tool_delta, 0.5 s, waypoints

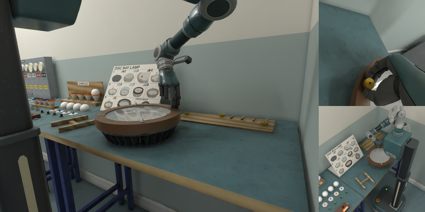R 48 146 710, 0 100 0, 12 0 -99, 18, tips 15 31 124, 24 65 126, 7 63 125, -10 40 61, -21 39 55. Base. Camera 249, -1 21 98, 100 5 0

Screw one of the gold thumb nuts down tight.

R502500502501500604486t502509497i499492498m499494498r500501497l500501497 B500500500
